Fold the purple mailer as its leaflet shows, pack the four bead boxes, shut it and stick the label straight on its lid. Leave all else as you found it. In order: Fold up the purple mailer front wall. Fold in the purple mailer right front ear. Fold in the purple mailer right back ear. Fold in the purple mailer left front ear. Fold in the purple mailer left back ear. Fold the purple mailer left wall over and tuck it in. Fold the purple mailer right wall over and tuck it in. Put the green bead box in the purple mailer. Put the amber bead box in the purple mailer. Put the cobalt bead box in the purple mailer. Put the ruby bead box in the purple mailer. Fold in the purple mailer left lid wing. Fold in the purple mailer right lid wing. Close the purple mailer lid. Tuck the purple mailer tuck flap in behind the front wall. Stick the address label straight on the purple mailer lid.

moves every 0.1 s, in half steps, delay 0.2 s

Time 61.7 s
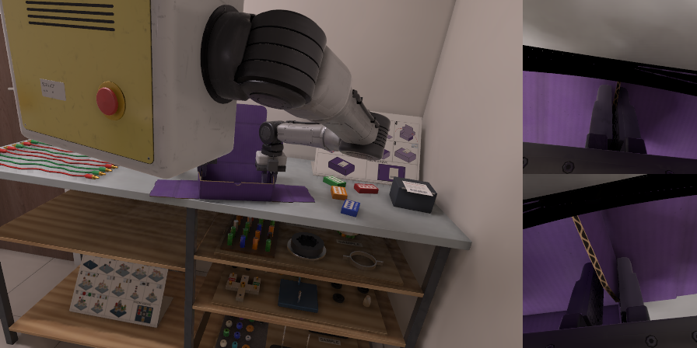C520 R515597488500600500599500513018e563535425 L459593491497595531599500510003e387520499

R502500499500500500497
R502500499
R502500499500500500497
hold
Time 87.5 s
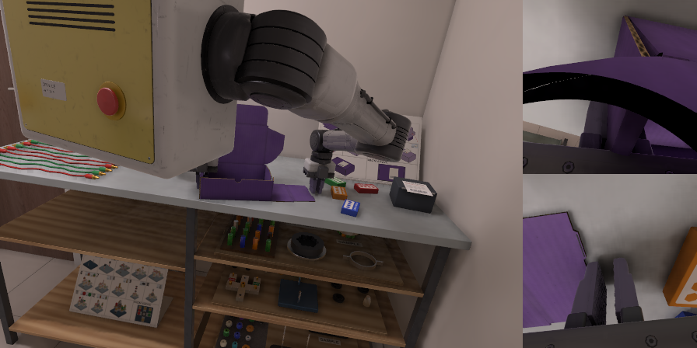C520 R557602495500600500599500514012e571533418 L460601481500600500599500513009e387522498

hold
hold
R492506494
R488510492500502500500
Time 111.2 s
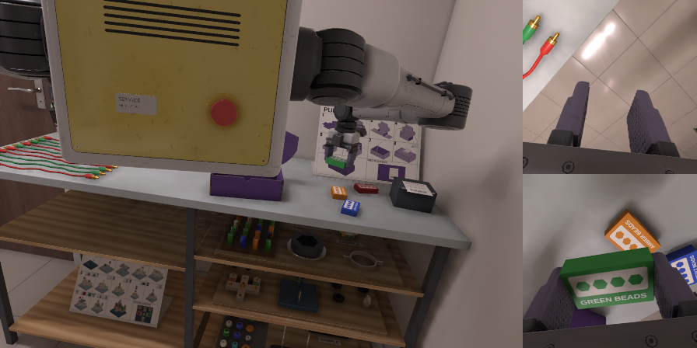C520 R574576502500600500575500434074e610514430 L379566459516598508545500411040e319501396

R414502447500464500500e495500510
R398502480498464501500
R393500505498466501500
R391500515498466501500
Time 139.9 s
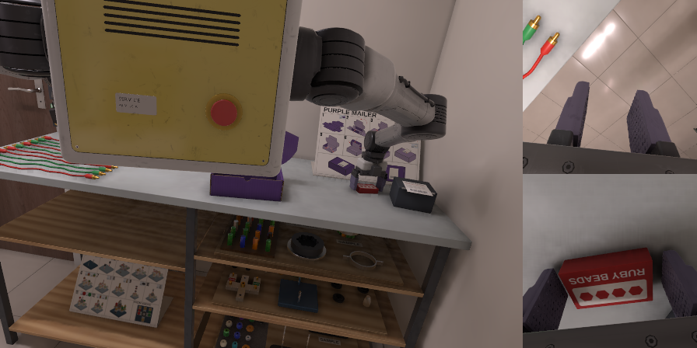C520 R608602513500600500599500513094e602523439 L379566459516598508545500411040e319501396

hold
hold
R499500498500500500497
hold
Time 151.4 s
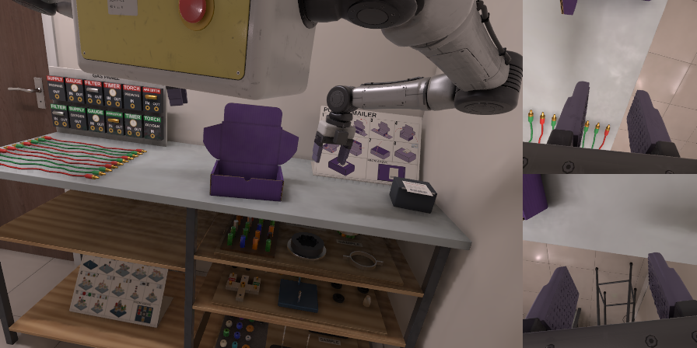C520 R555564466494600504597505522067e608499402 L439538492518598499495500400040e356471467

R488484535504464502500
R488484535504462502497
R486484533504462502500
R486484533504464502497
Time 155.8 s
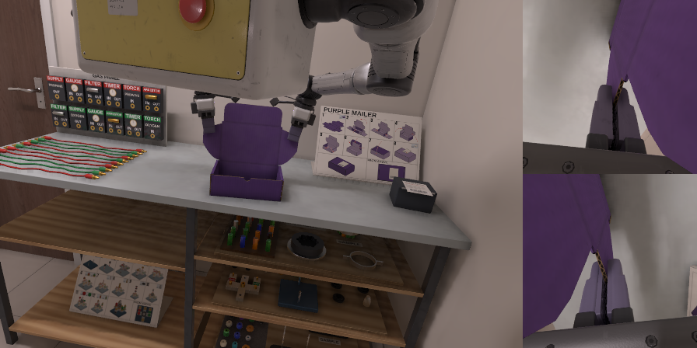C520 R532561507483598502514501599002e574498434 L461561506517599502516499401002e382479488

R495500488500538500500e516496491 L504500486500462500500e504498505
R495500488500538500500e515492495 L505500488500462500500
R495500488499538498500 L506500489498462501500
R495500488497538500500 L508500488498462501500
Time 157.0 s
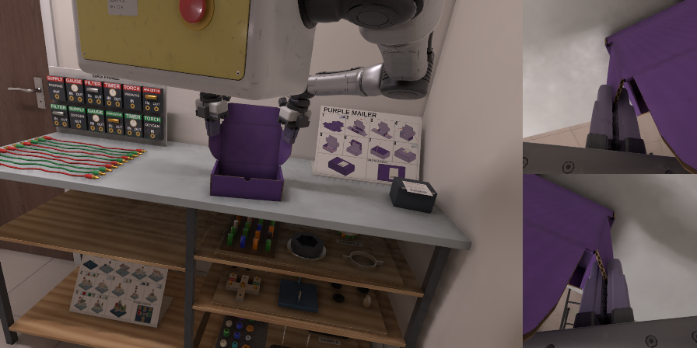C520 R528561499491599513584501554002e581498430 L466561499509599513585500447002e386483489

R488500495500538500500e494498505 L512500495500462500500e521502509
R488502492503536500500 L512502495503464500500
R489504491507534502500 L511504491507466499500
R490506485514530501500 L510508484514470498500
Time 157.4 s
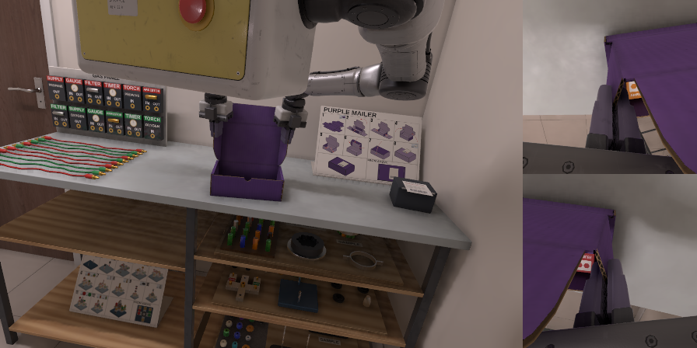C520 R525561498495599516596500528002e580499430 L469561498504599516596500473002e390484491

R491510481520528501500 L509510479521472497500
R492512478525526505500 L510512478526474496500
R493514477527524506500 L509514477526476496500
R496514480522516504500 L507514481523484496500
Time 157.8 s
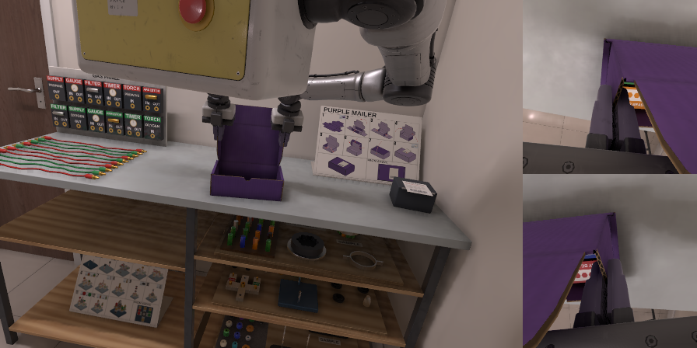C520 R523562495499596530600499506002e582501428 L471562494501596529600501496002e394488492

R497512484521510503500 L503514485521490497500
R497512487518508503500 L501512486519492497500
R498512486518506503500 L501514486519494497500e521520500
R500518482525504502500 L501520483526496499500
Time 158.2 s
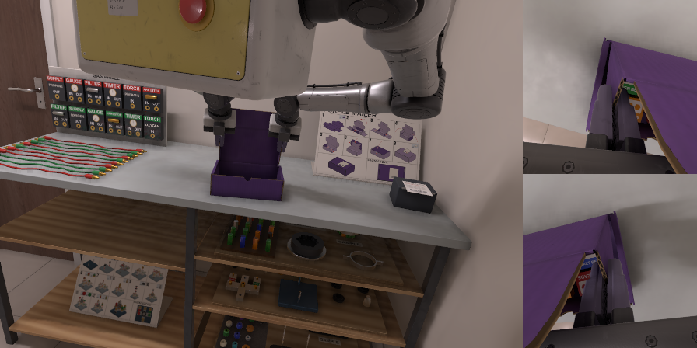C520 R522565491501589546600502495002e586507422 L472565490499589546600498507002e399494492

R500524479533502501500e514536464 L500524479531498499500
R500526479535500501500 L499528477534498500500
R501528480535500501500 L500530479535500501500
R501530483535502501500 L500532482535500501500
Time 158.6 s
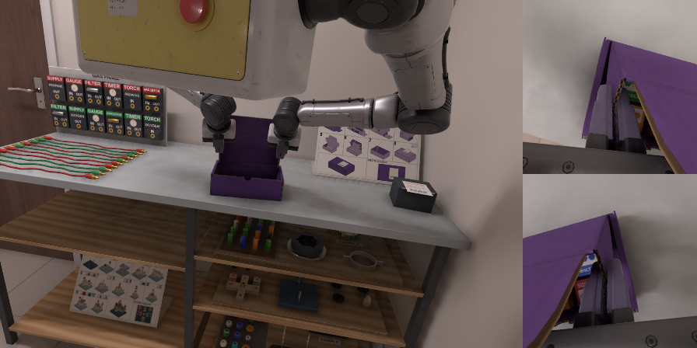C520 R522569487501577564600504494002e588514416 L472569487498577564600496508002e405501492

R501530483535500501500 L498532483536500498500e541546486
R501532486534498500500 L498532486535502501500e535548483
R502530490533498498500 L498530489534502502500e519556473
R502518493520500499500 L499520493521502500500e504542478
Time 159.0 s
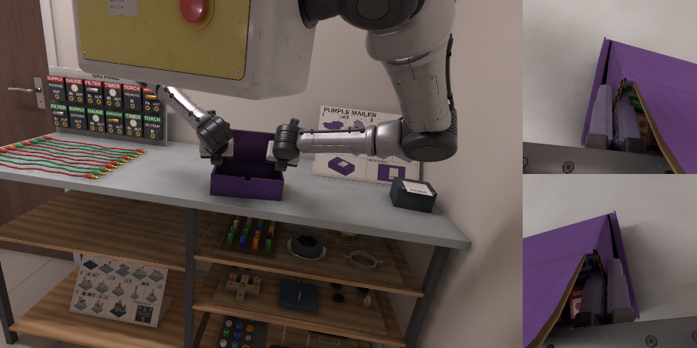C520 R522576483500556583600506495002e589525406 L472575483498557582600494506002e414512489

R500506497
L500500503500500500500
hold
hold
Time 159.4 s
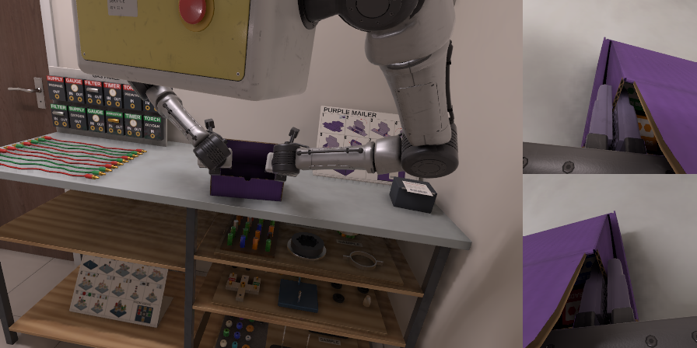C520 R522579482500545589600506497002e588532400 L472579481498546589600494505002e416520485

hold
R504500502500496494500 L500502500500500500522
R507500502501492489500 L499500498
R504500502499494493500 L495492485e489510491
L492484472e476522481
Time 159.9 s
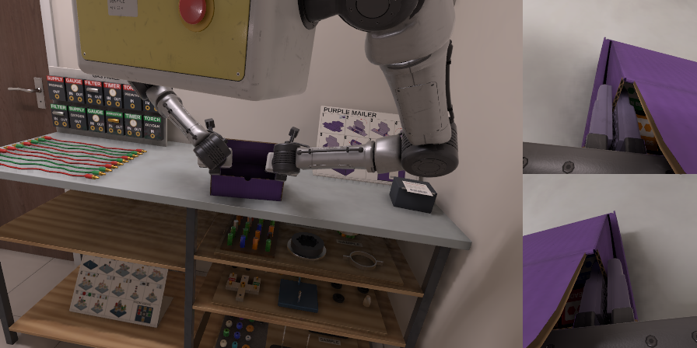C520 R522579482500545589600504498002e588531400 L472579481498546589600495505002e416520485

L494480463e448550455
L482480473497506500500e419546449
L461482492490516501500e410496475
L453482509486526499500e412452502
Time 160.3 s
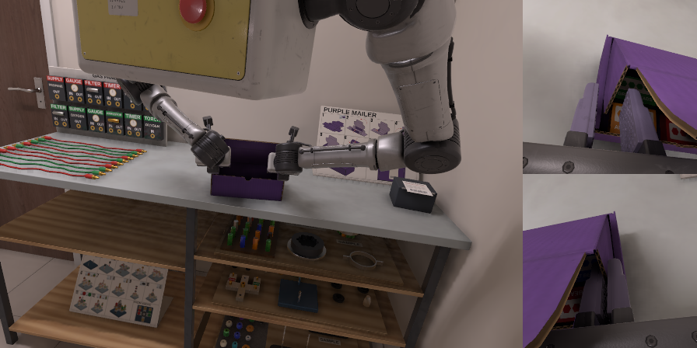C520 R523579482499546589600501501002e589530400 L471576476498546589600495505024e410525480

R498500501500500500500 L456488517483530499500e413432509
L462492517480530499500e415426505
L466490522480530499500e418422500
L472490529480532501540
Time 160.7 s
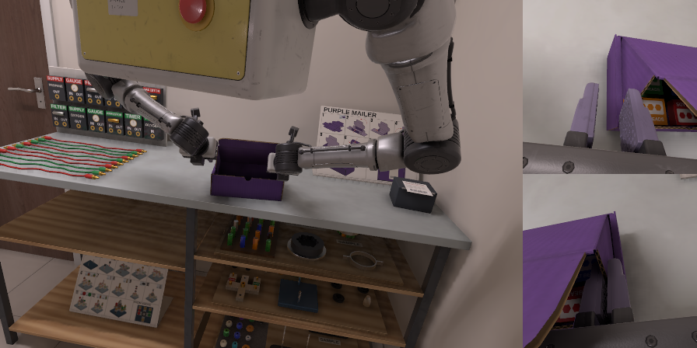C520 R523579482499546589600501501002e589530400 L462572477513555583599494489024e391519478

L480488535480532501540
L490486538480532499540
L497488539480532499540
L501488541479530500540
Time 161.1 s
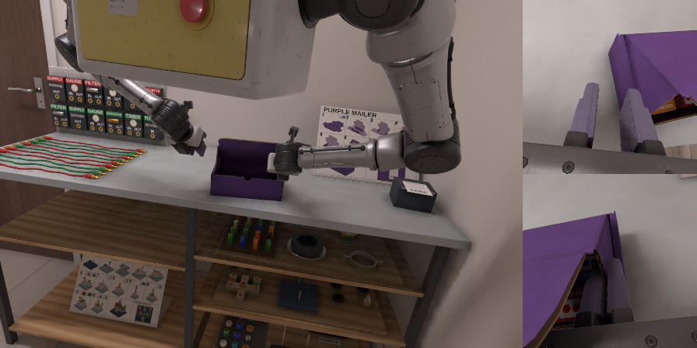C520 R523579482499546589600501501002e589530400 L456570483531566568594491467024e374502477

L503486540479530500539
L504486539479532500500
L504488539479532500500
L504486541480530499500
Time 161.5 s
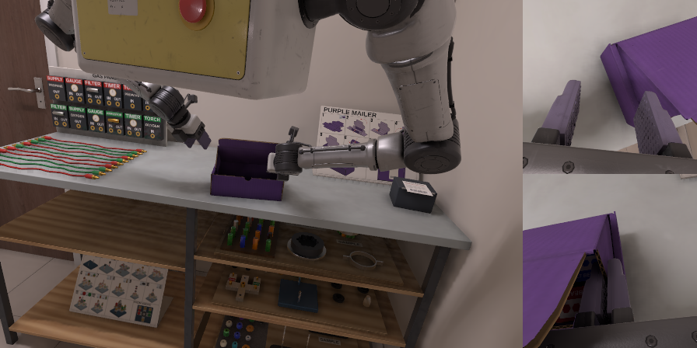C520 R523579482499546589600501501002e589530400 L456567492544575549584484448059e366489475

L504486539480530499500
L506488532483528499500
L507492523489518499500
Re502500499 L505496515492512499500e534462524
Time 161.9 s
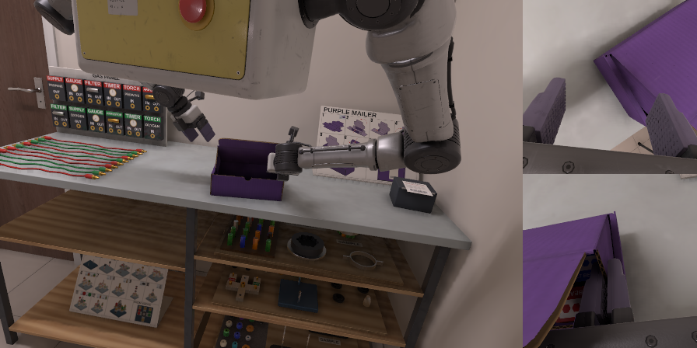C520 R523579482499546589600500501002e589530400 L457564500554581525569474433080e367478478

L505498512493512501500e535466522
Re501496504 L505498515493510501500e531470521
L505498515493510501500e522484513
L509498513493512501500e512498508
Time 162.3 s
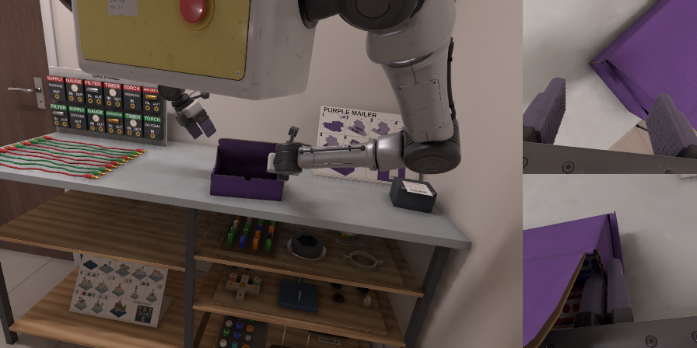C520 R523579482499546589600500501002e589530401 L458563505556582512561469427080e375469484

L516502512490514501500e503522503
Re500500500 L522504513487518501500e501540502
L525506510487520501500e504548502
L532508507486524499500e517556507
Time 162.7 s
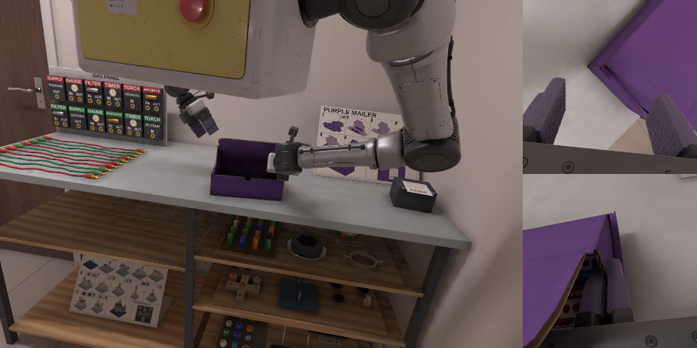C520 R522579482499546589600500501002e589529401 L460563508557582502554465424080e378469486

L539512503480530499500
L545516500480532499500
L545516500480530499500
L543516497480530499500
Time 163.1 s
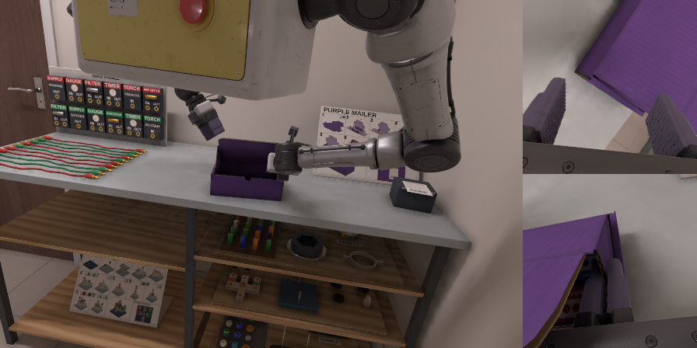C520 R522579482499546589600500501002e589529401 L467565510555581482540455420080e382480488

L543516497482532500500
L544516499482532500500
L544516499482530500500
L541518496480530501500
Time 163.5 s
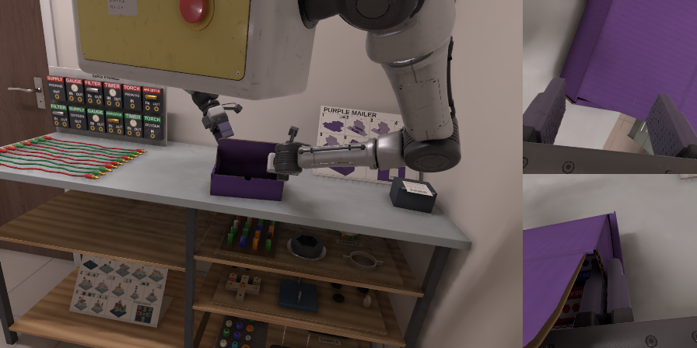C520 R523579482499546589600500501002e589530401 L477568509548576457520443420080e397489493

L542522490482528500500
L544532480489516499500e572532501
L543540473497506500500
L530538471
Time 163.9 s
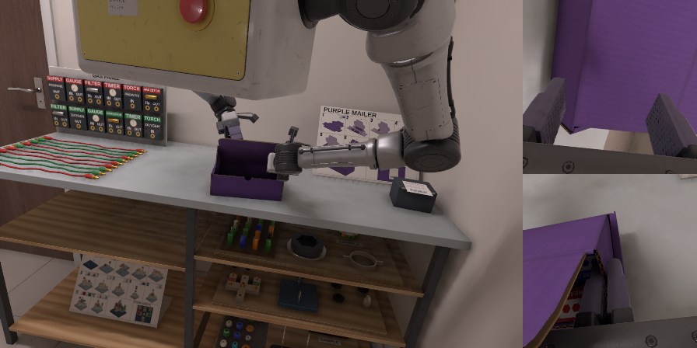C520 R523579482499546589600500501002e589530401 L487572508536568437502431427080e415497495

L517530474
L507514486
hold
hold
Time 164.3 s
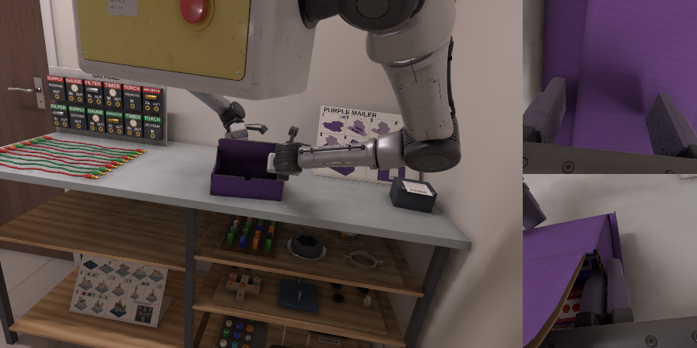C520 R523579482499546589600500501002e589530401 L493580503535567435500430428080e423502494

R500500500500500500522 L500502500
hold
hold
hold
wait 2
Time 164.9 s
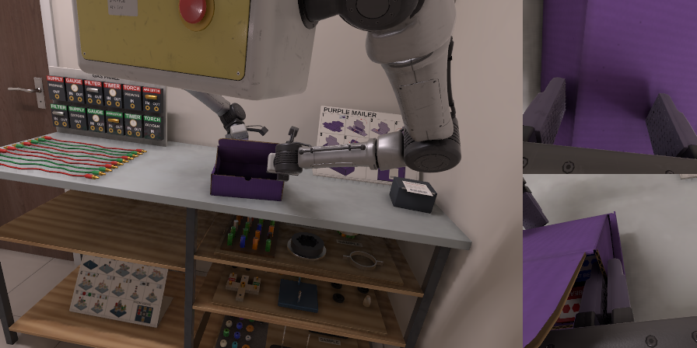C520 R523579482499545589600500501006e589530401 L494580502535567435500430428080e423503494

hold
R500490482
R502476453500500500476 L500500500500500500500
R509462431494500500500
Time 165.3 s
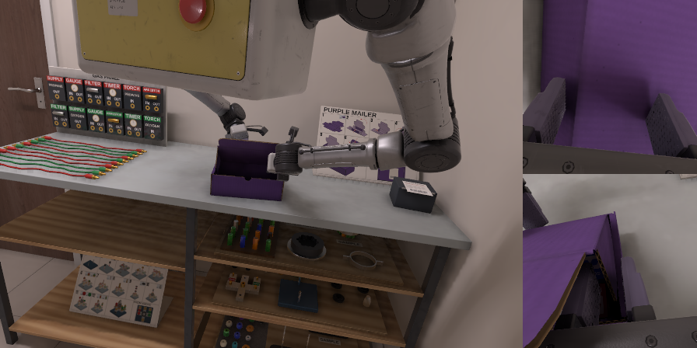C520 R523579482499545589600500501024e589530401 L494580502535567435500430428080e423503494

R517450422489500499500e548472469
R499438432484500500500e533466492
R462432451480500499500e503476524
R433432471477500498500e471490555
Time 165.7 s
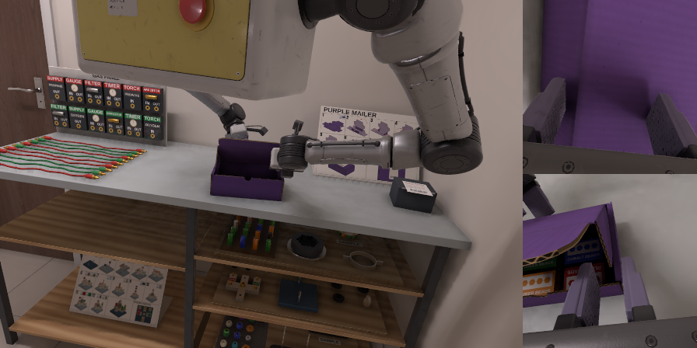C520 R524571469499549587600500501024e596527395 L494580502535567434500430429080e423503494

R419438489476500500500e449496573
R417448505479500500500e436496579
R422462520482500500500e431496573
R437476525487500501500e441496557
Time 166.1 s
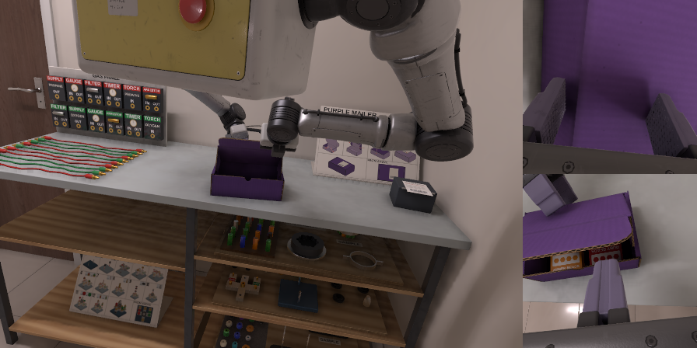C520 R513556461499563578600500501000e592523404 L494580502535567434500430429080e423503494

R453484525e455498539
R472492516e471498522
R488496508
R498500501
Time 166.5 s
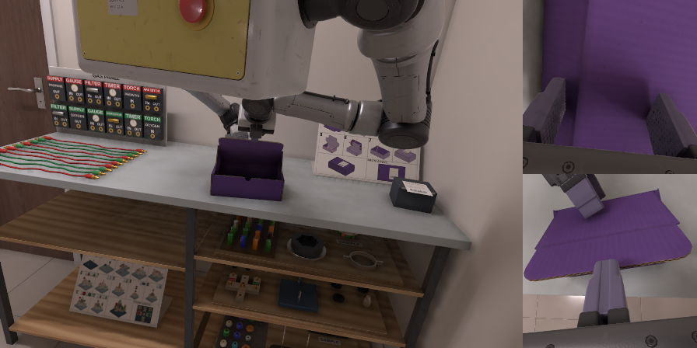C520 R499550466499570572600500501000e579523417 L494580502535567434500430429080e423503494

hold
hold
hold
R501514504
R504526507
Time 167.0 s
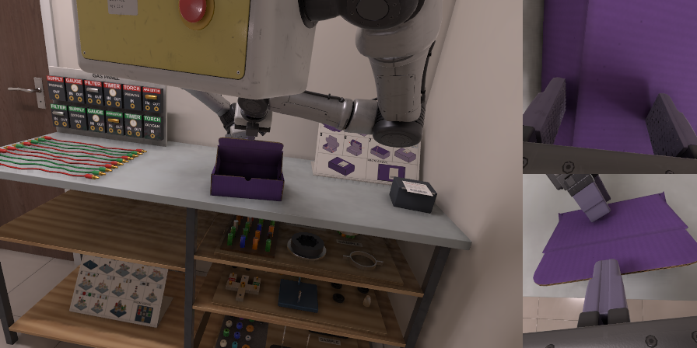C520 R497550467499570572600500501000e578522418 L494580502535567434500430429080e423503494

R503526503 L502502499503500500500
R502524496 L502502499506498500500
R501528492 L502502499506498500500
R499534493
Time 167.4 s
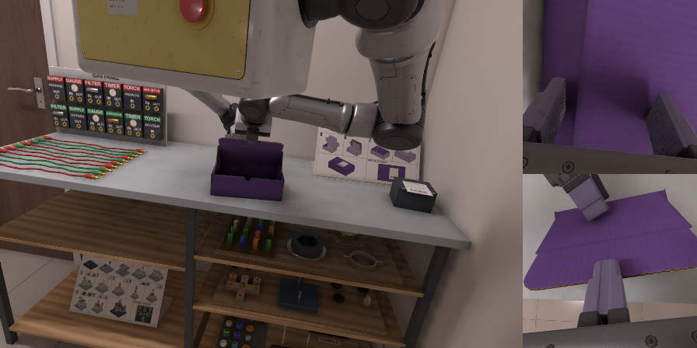C520 R498554468499569572600500501000e578524417 L494580502535568435500431428080e423503494

R500538494503500500500e499512490 L500502497
R502538496
R501538502504500499500
R501538507506500500500
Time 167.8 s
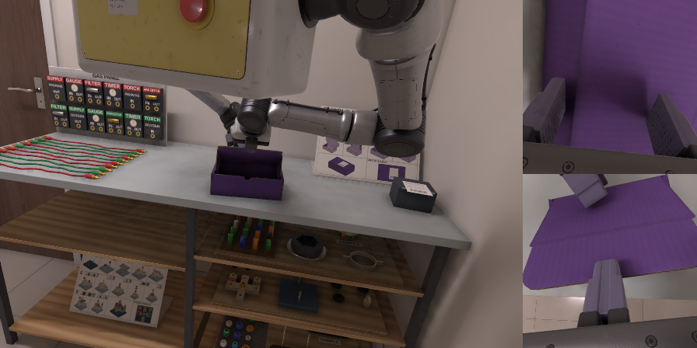C520 R497560465499569572600501501000e578527414 L494581503535570438501433426081e422502494

R501536513506500500500
R500536518506500500500
R500534524507500499500
R500532524
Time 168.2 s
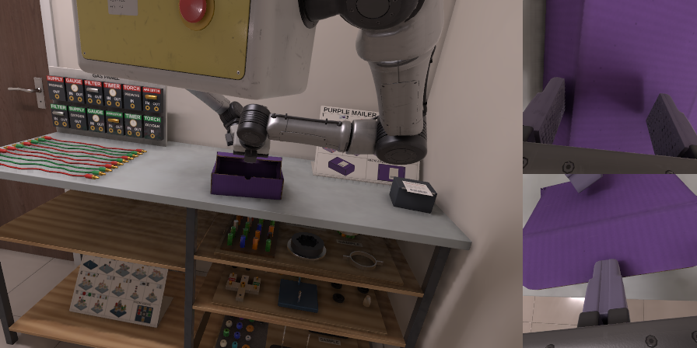C520 R498567464499567574600501501000e577530411 L494581504535571439501434425081e422501494

R500522527e491500508 L502500490492500499500
R501514528503500500500e492496512 L502502493492500499500
R500506521 L502502493493500498500
hold
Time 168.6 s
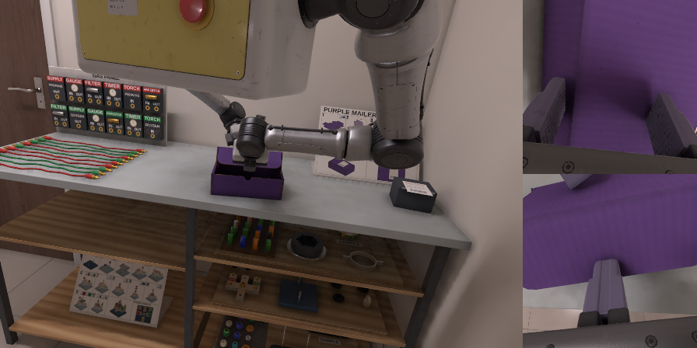C520 R498574469499565576600500501000e576532411 L494580503535569437501432426081e422502494

hold
hold
R501506513493500501500 L500506497500500500500
R498512523484500500500 L500506503503500500500
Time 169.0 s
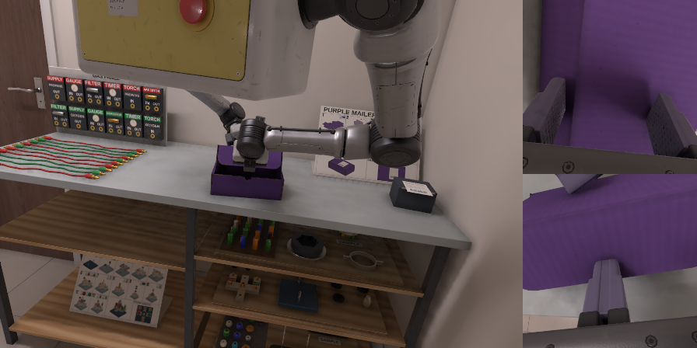C520 R497575471499565576600500502000e575532412 L494580503535567435501430428081e423503494

R499516520479500500500 L498508501508500501500
R498520513476500500500 L497508497516500500497
R500524503473500500500 L499510493521500500497
R500528497473500500500e492488515 L498510491524500500500e484476506
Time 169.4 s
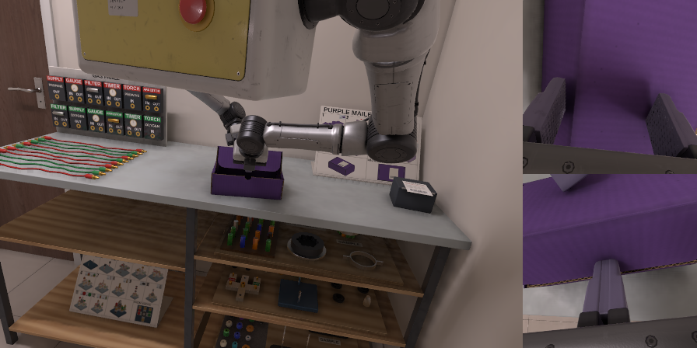C520 R497578474499574568600500502000e574531414 L494580504535570438501434425080e423502494

R502530496479500500500 L499510490526500499500
R500530497487500501500 L499508493524500500500
R500522497 L499506493517500501500
R500506497
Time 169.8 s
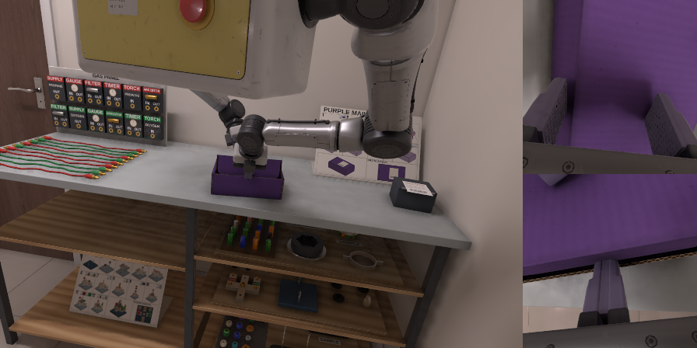C520 R497584473499584554600500502000e572529416 L494582503536580452501448415078e419497495

R504486486
R509472474 L499504496
R533460474 L499506496507500499500
R555456481e559468486 L500508494516500500500
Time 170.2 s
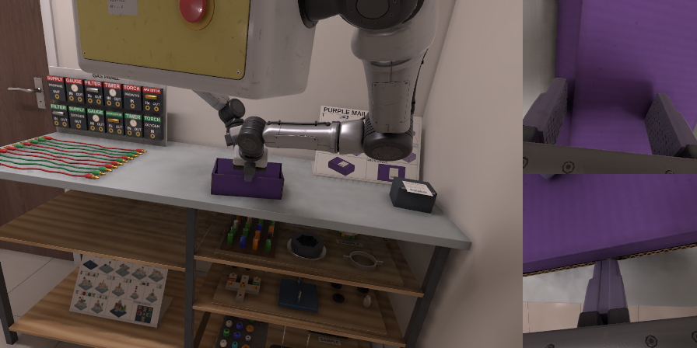C520 R498583470499585553600500502000e572530415 L494582503535583456502452412077e418495496

R569460491 L500510494520500501497
R567466500 L500510497521500500500
R557474501 L499512496527500500500
R544480502 L499514496531500502496
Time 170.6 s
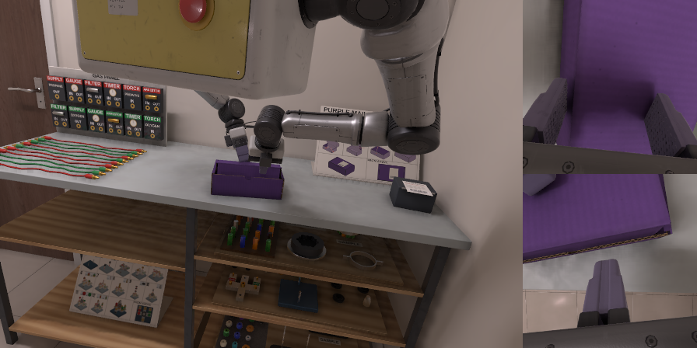C520 R510575467499585553600500502000e583524412 L494583502535587465502462407078e417493496

R524488503 L497512497531500502500e511476506
L499510498527500500500e505486503
L500506497516500500500
hold
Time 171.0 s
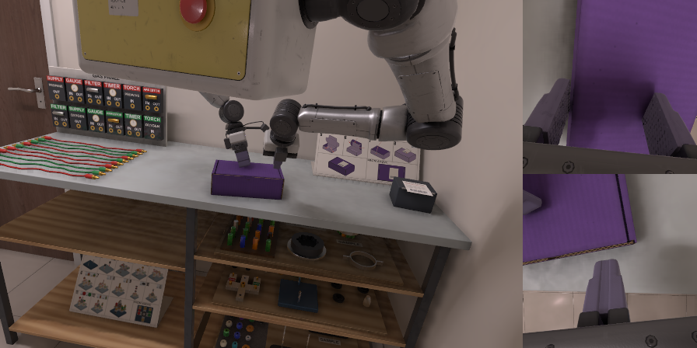C520 R518571468499585553600500502000e591520408 L494585501534593485502483401072e418488497

hold
hold
hold
R527500495506508510530 L497480503e476502497
R556500494516516521500 L489458509503500503493e463490497
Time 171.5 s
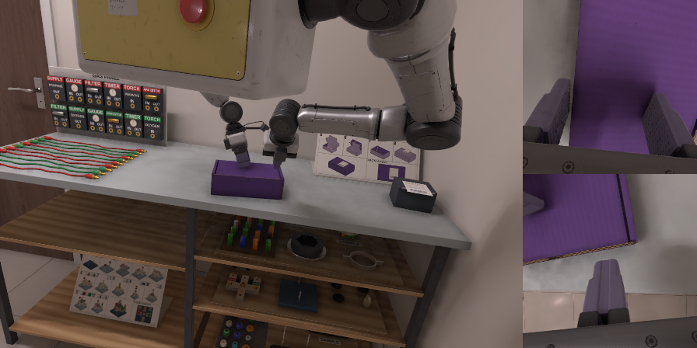C520 R517571468499585553600500502000e591520408 L494585501534593489502487401072e419486498

R570500492519520525500 L465452512506500516500e462476499
R569498494519520525500 L440456510508500528500e462466499
R566498493519518525500 L420472506510500533500e459476496
R567498492521518527500 L415486500510500533493e464484495
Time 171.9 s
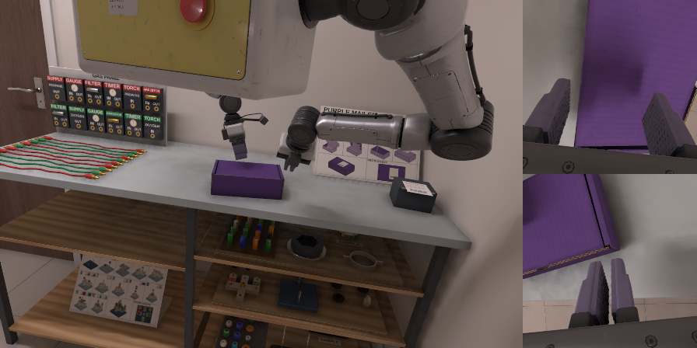C520 R529571466493578563598516491012e599521397 L488577503527596491503490401071e413484497

R570498492521520527500 L425492496509500529500e468494493
R569498494519520525500 L441492499508500525493e469502492
R569498494519520525500 L466496500
R569498494518520527500 L490500501501500504493
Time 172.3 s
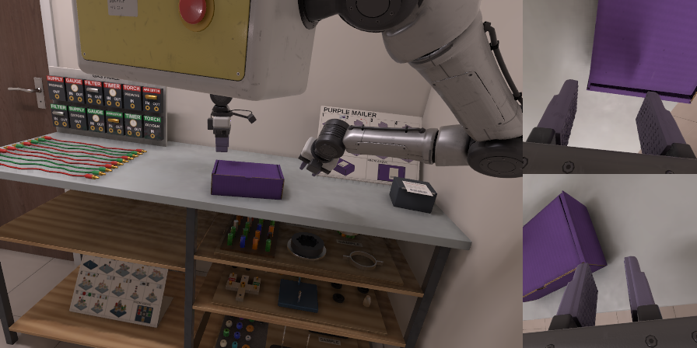C520 R544570465489566575591537481030e607522379 L472573503504600499504499400055e404480496

R569498494518520527500
R570498492519520525500e503506434 L500500500500500500493
R570498492519520525500
R569496494519520525500 L500500500500500500493
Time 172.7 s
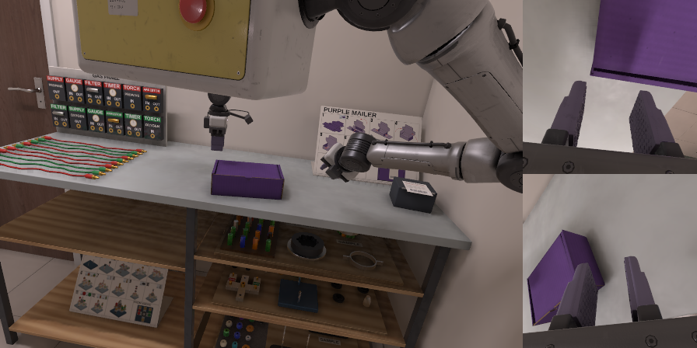C520 R559570463489552585578558475030e610523362 L469573503500600500504500400041e402480495

R569498494519520525500
R570498492519520525500 L500500500498500501493
R570498492519520525500
R570498492521520527500 L500500500500500500493
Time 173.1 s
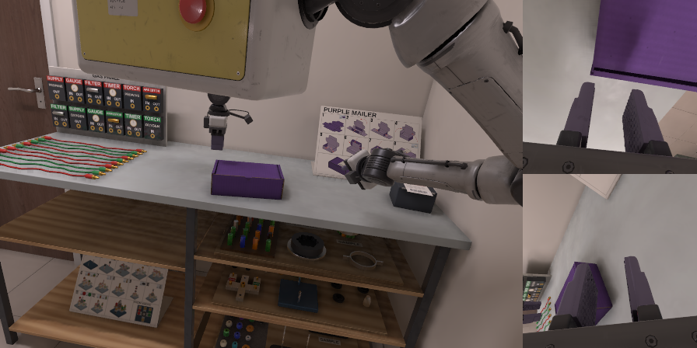C520 R574569462493538592561575474030e608527349 L469573503500600500504500400027e402480495

R570500492521520527500
R571502494519520525500 L500502500500500500493
R572504498518520524500
R572506498519520525500 L501500502500500500497
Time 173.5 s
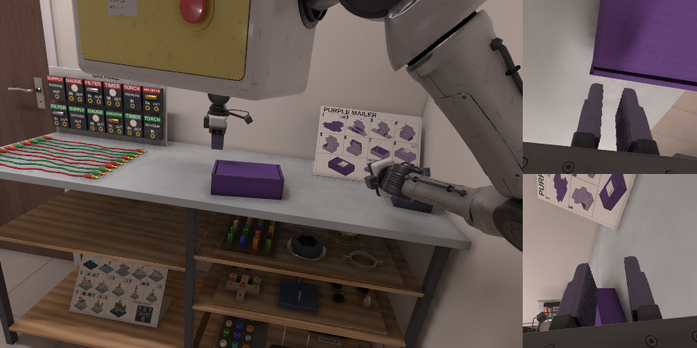C520 R590569460501523597540589479030e597537337 L469573503500600500504500400013e402480495

R572508498519522525500
R571512499519522525500 L500500500500500500497
R571512502519520525500 L500500500
R571514502518520524500e448534540
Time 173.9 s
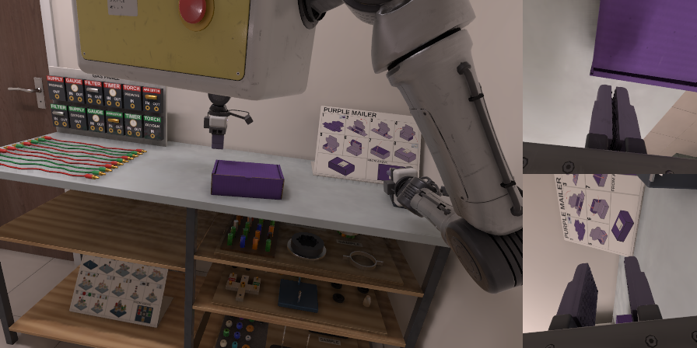C520 R606571459513510599519597487030e583548335 L469573503500600500504500400000e402481495

R572518504514516519500
R572522507510510515500
R568520508507506508500
R555516505
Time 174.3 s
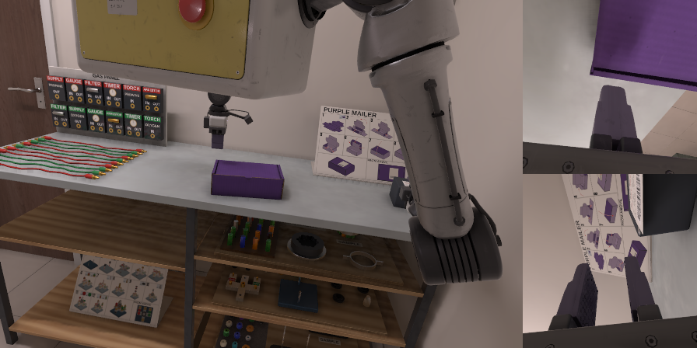C520 R621575460524501597501600498030e573555344 L469573503500600500504500400000e402480495

R528510502
R510502499
hold
hold
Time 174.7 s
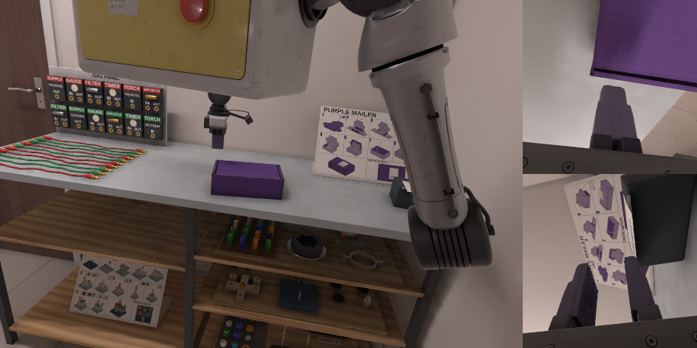C520 R631577461526500597499600500030e576554351 L469573503500600500504500400000e402480495

R504520517
R509536535
R512534548
R514524546
